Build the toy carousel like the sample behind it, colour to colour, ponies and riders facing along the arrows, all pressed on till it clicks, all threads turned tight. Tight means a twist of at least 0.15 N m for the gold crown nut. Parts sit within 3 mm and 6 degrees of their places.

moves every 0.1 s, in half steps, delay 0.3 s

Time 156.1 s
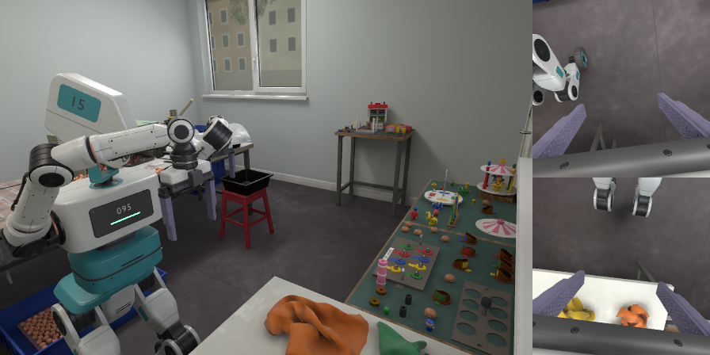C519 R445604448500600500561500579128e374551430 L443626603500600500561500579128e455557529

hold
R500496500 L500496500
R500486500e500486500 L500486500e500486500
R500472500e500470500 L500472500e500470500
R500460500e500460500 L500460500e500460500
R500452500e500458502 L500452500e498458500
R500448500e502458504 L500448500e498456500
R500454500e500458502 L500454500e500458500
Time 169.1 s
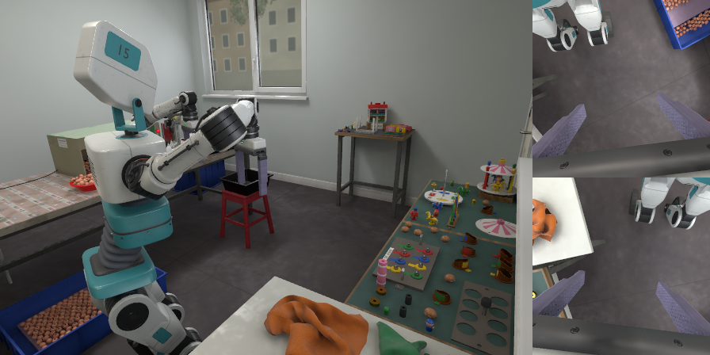C519 R483599509500600500443500582128e473534433 L412599612500600500443500582128e350558641

B502500524
B502500516
R501500498 L502500499 B501500509
B502500503
B505500499
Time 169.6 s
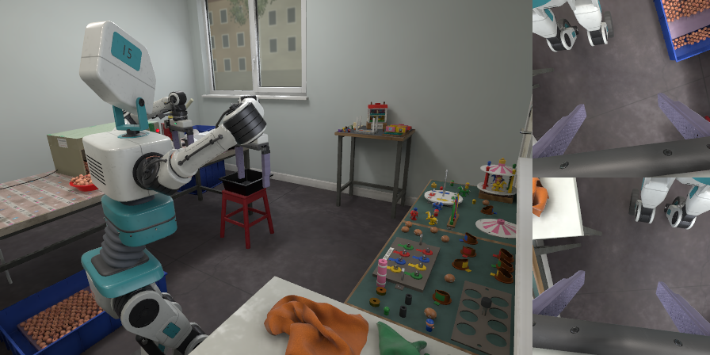C519 R483599524500600500434500575128e484534448 L400599617500600500433500575128e333558638

L500500500 B511500497
B517500496
B523500495
B529500494
B535500493
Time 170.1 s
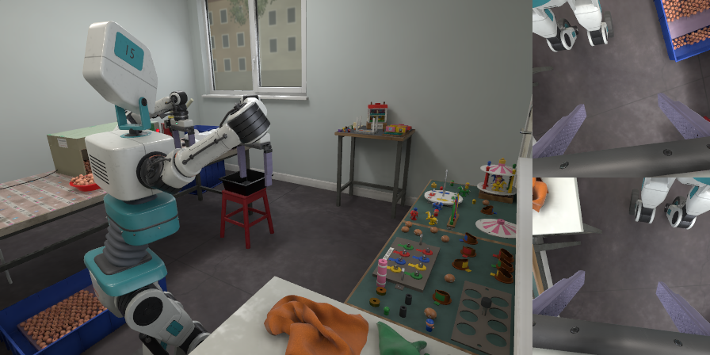C519 R486599526500600500433500575128e487534451 L402599619500600500433500574128e334558639

B540500492
B545500491
B549500490
B554499489
B558499488
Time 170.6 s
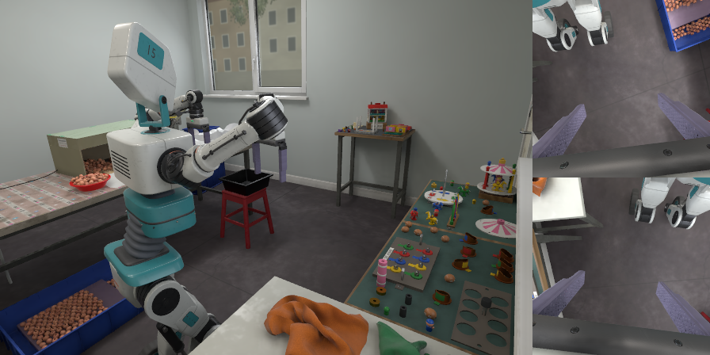C519 R500599536500600500435500576128e498534459 L419599631500600500435500576128e350558651

B561499487
B564499487
B567499486
B569499486
B571499485
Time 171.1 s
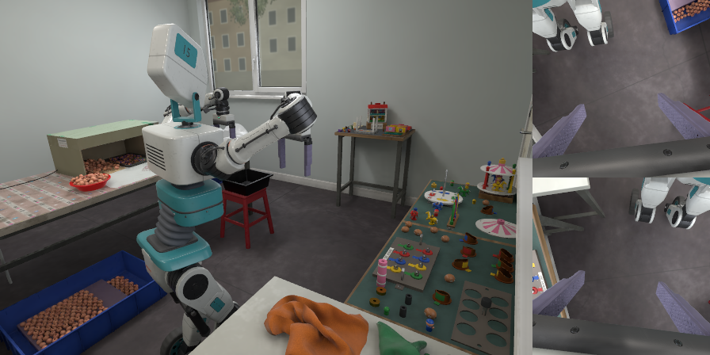C519 R525599550500600500439500579128e519534474 L448599649500600500439500579128e379558672

B572499485
B573499485
B573499485
B573499485
B572499485
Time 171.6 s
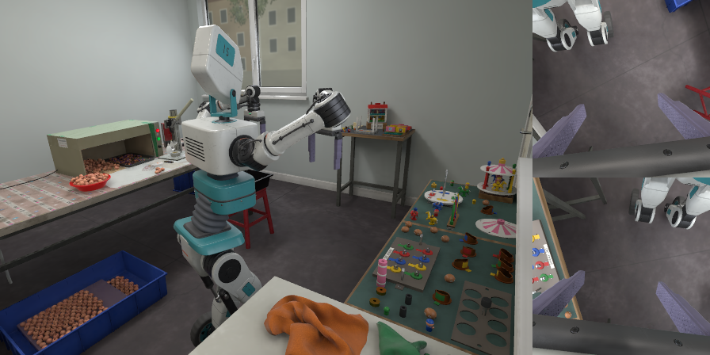C519 R556599567500600500443500582128e546534490 L485599670500600500443500582128e417558696

B570499485
B568499486
B566500487
B564500487
B560499487
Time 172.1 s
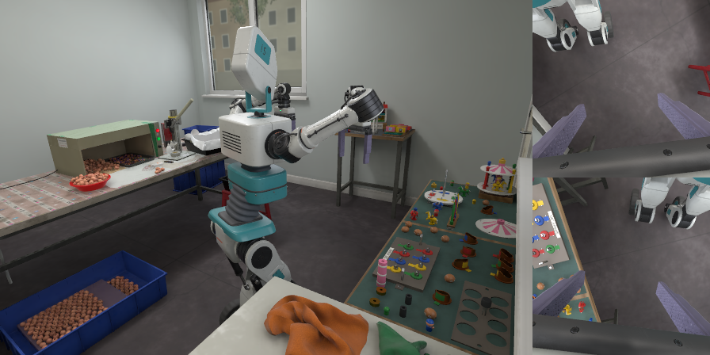C519 R590599582500600500448500586128e574534506 L525599689500600500448500585128e458558719

B556499488
B552499489
B548500490
B543500491
B538500492
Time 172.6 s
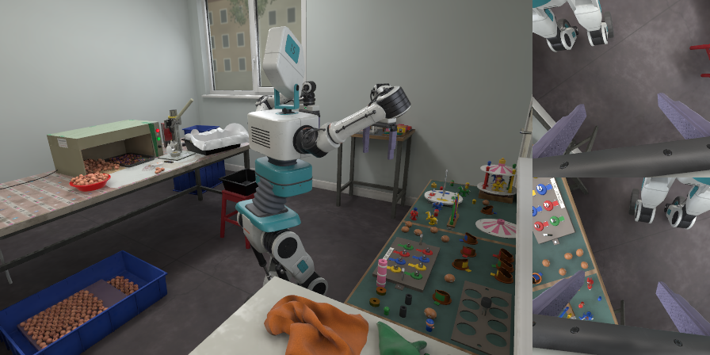C519 R618599593500600500452500588128e600534519 L558599703500600500452500588128e494558737

B532500494
B527500495
B521500496
B515500497
B509500498
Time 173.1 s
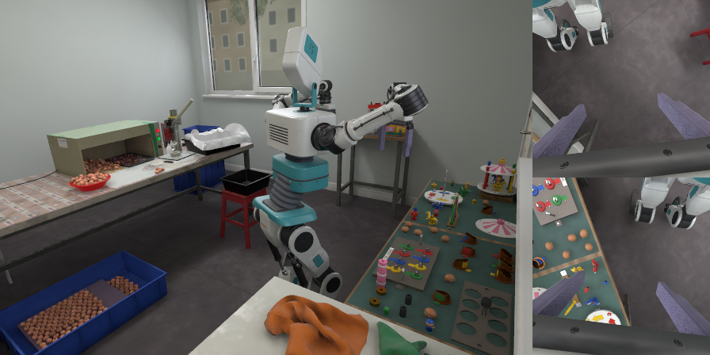C519 R637599600500600500455500589128e617534526 L580599711500600500455500589128e518558748

B504500498
B505500493
B510500483
B518499472
B525499461
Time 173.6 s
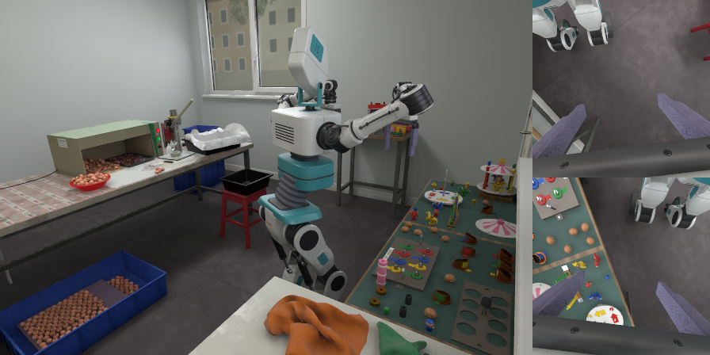C519 R642599601500600500456500590128e623534529 L586599713500600500456500590128e527558751

R502500499 L503500498 B531499451
L503500498500502500500 B536498442
B541497435
R500502497 B545497430
B547497426
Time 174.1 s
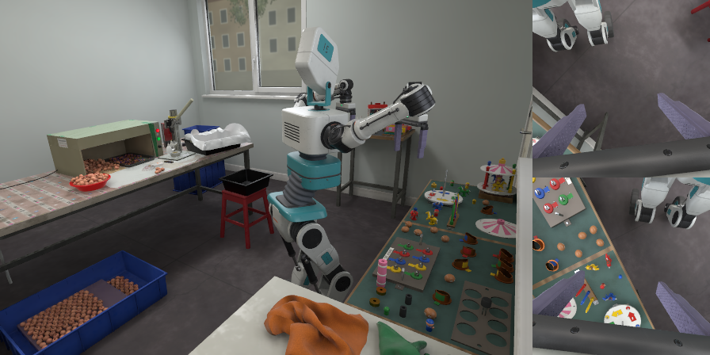C519 R650599591500600500469500595128e621534522 L611599709500600500469500595128e552558755

B548497423
B548496422
B548496423
B546497426
B544497430
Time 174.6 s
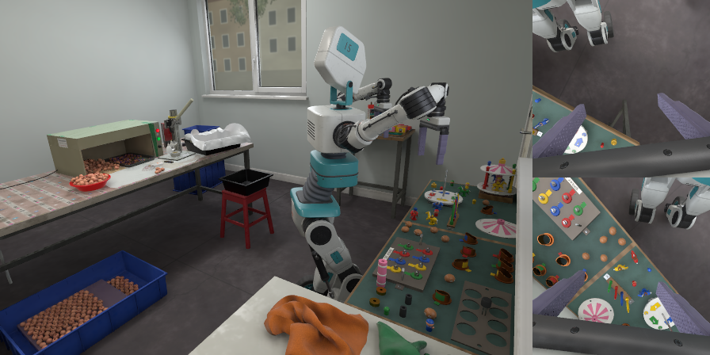C519 R662599567500600500496500600128e616535509 L657599691500600500497500600128e612558752

L499500502500500500500 B540498436
R500500500 B536498443
B530499451
B524499461
B517499472
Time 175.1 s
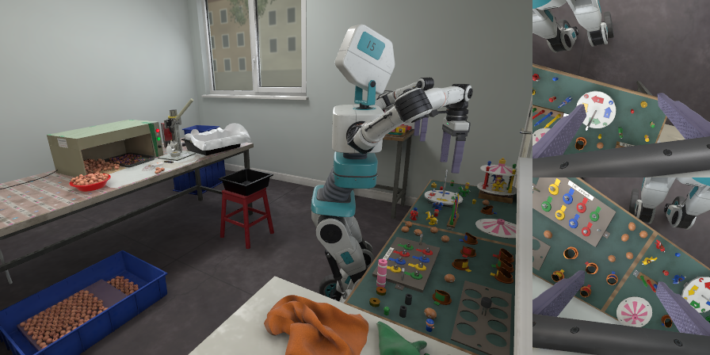C519 R667599541500600500523500597128e607535497 L696599663500600500523500597128e669558732

L498498501 B511500483
R502500502 L497498503
hold
R500498502
hold
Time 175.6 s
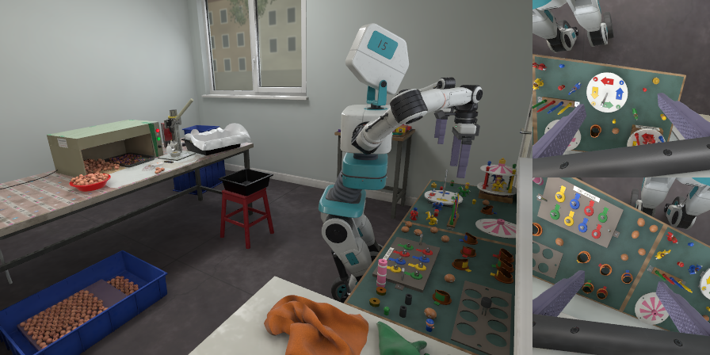C519 R667599530500600500534500594128e601534493 L709599647500600500534500594128e695558717

hold
hold
hold
E497501
E480509
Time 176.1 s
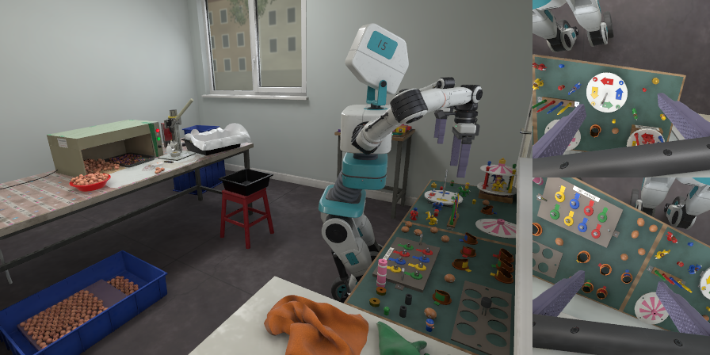C519 R667599531500600500534500594128e602534493 L709599648500600500534500594128e695558717

E451522
E417538
E389551
E374557
E376556
E394548
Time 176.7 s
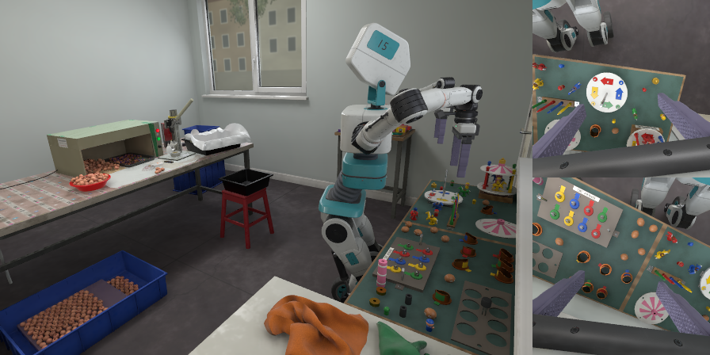C519 R667599531500600500534500594128e602534493 L709599648500600500534500594128e695558717

E426533
hold
hold
hold
hold
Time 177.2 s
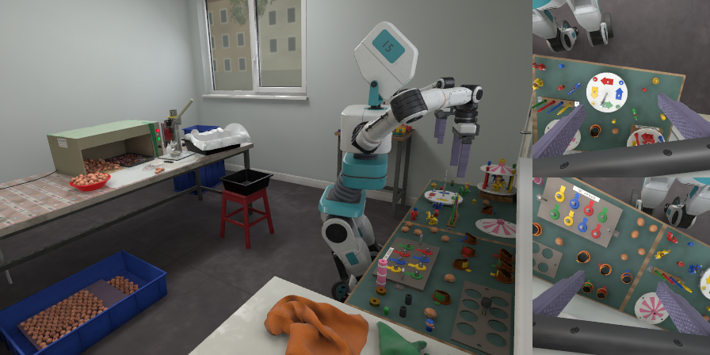C519 R667599531500600500534500594128e602534493 L709599648500600500534500594128e695558717

hold
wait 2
L507508500500486500460
L513518498500468500460
L522530496500448500460
L528538497500434500460
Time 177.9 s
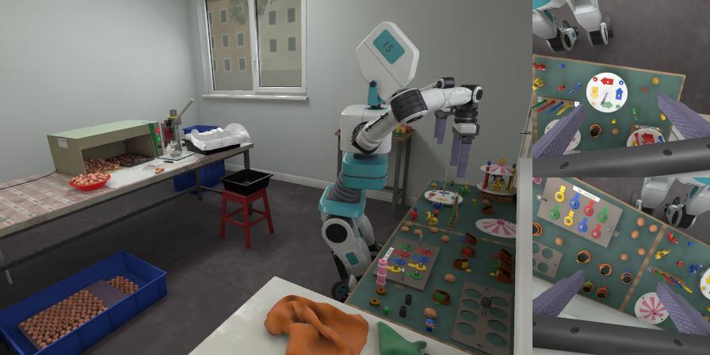C519 R667599531500600500534500594128e602534493 L709599648500600500534500594128e695558717

L532544497500424500460
L535546497500420500460
L535548497500420500460e503508498
L535546497499420498465e504506495
L536546496500418497500e505506494
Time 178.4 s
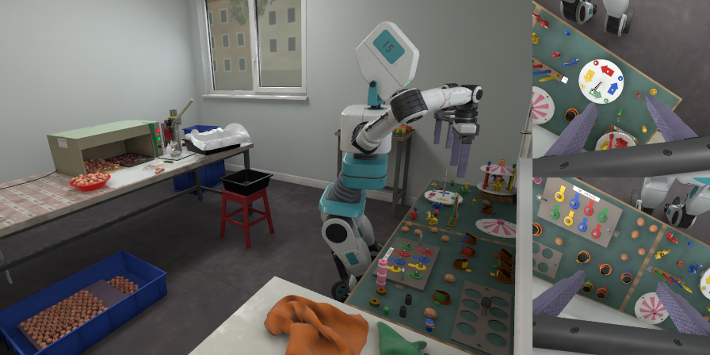C519 R667599531500600500534500594128e602534493 L715607647500600500484500599088e696560717

L534546496500418500500
L534546496500418500500
L535546497499418498500
L535546497500418497500
L535546497502418499500
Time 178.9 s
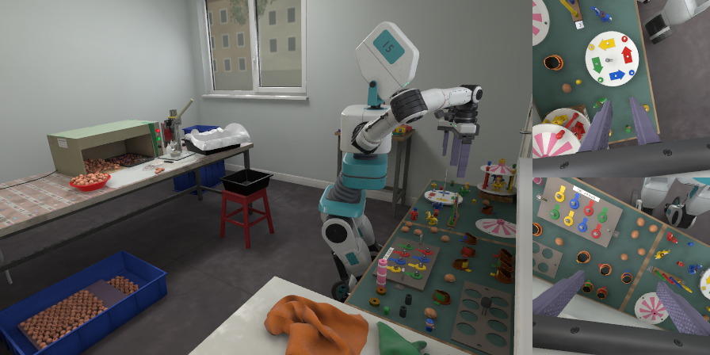C519 R667599531500600500534500594128e602534493 L725620646500600500419500559032e697563715

L535546494500418500500
L534546496499420498500
L535546497499420498500e508508487
L534546496499418498500
L534546496499418498500
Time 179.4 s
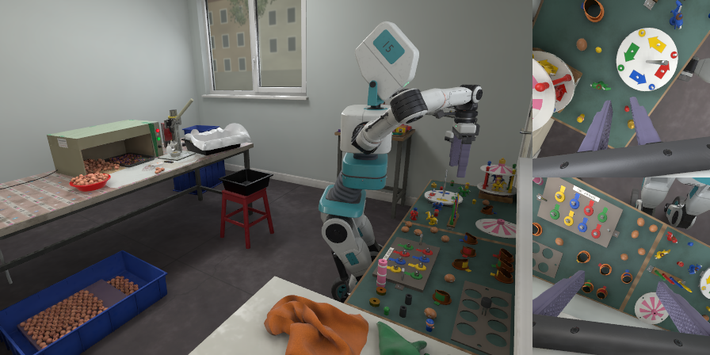C519 R667599531500600500534500594128e602534493 L734633645499600500401499486032e700567711

L534546496500420500500
L534544496502422499500
L530542498502428499500
L523534498499446498500
L516524498499464498500
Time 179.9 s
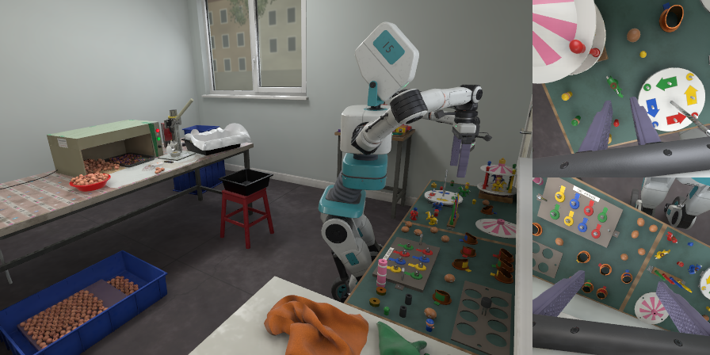C519 R667599531500600500534500594128e602535493 L744646644499600500439499421032e703571706

L509512499499482498500
hold
hold
L500500500502500499500
L500500500
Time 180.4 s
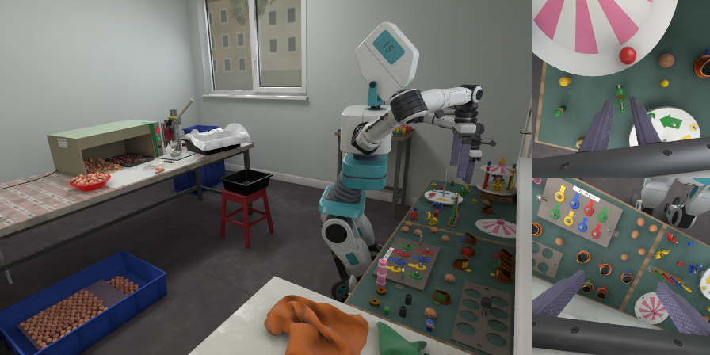C519 R667599531500600500534500594128e602535493 L749654643500600500479500402032e705575703

hold
L498502501
L498516501
L498532501
L498546501498502501500
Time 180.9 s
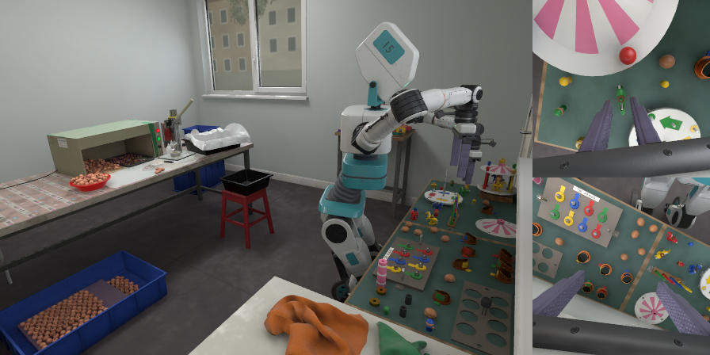C519 R667599531500600500534500594128e602535493 L749654643500600500479500402032e705575703

L498552501
L500548500500500500500
L500536500
L499520498
hold
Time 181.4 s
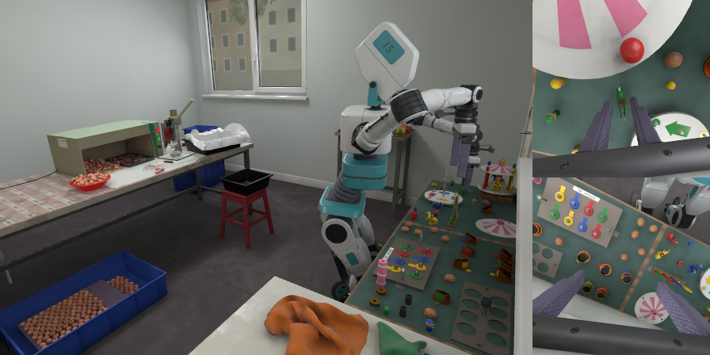C519 R667599531500600500534500594128e602535493 L749663644500600500478500402032e705579702

hold
hold
L501498502500500500468
hold
L500500500
hold
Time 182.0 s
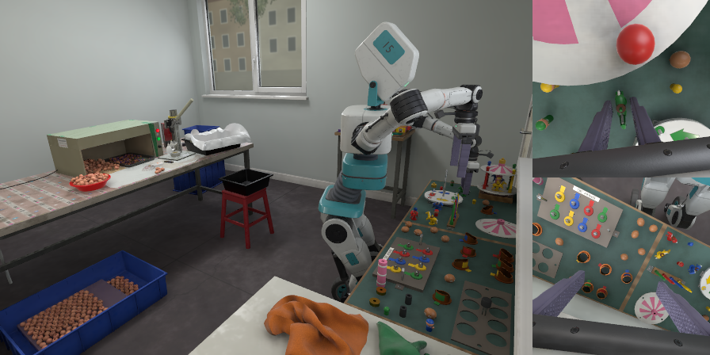C519 R667599531500600500534500594128e602535493 L749668643500600500479500402032e705581701

hold
hold
L500488500
L500468500
L503440493500504500500
L506416484500512500500e504460495
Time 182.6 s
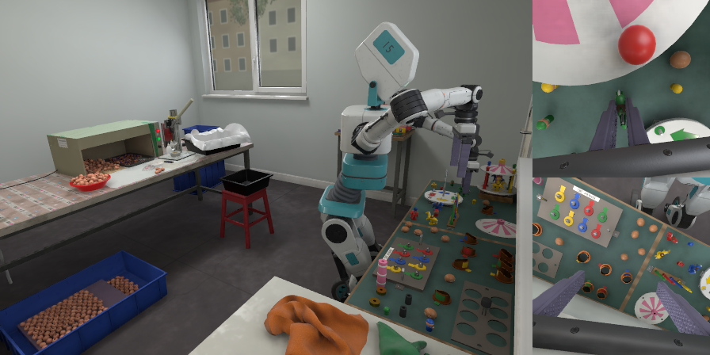C519 R667599531500600500534500594128e602535493 L749668644500600500479500402015e705581701

L510416463501532502500
L515442435501556502500
L506470429500574500500
L485484444500584500500
L466490463499588498500
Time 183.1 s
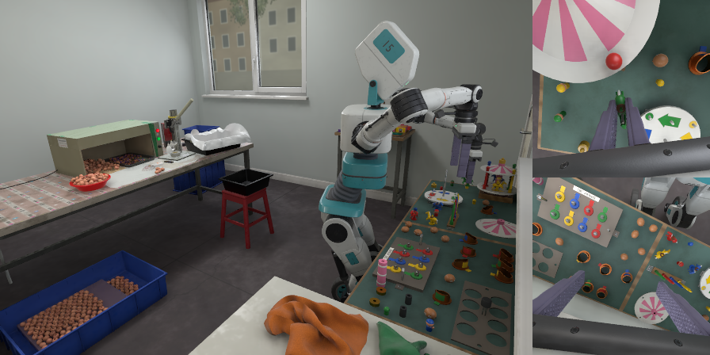C519 R667599531500600500534500594128e602534493 L750652639500600500467500406015e706574699

L455492475497588500500
L448492483498588501500
L445492485500588503500
L442494485501588502500e497492507
L443498486500588500500e497492510
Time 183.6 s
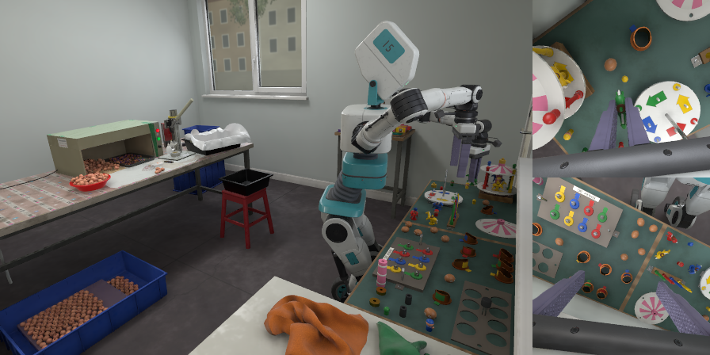C519 R667599531500600500534500594128e602534493 L744647626500600500410500456015e708572692

L445514488498584501500e500502503
L451538491500574503500
L465552493501554502500
L482552496500528500500
L493536497500510500500
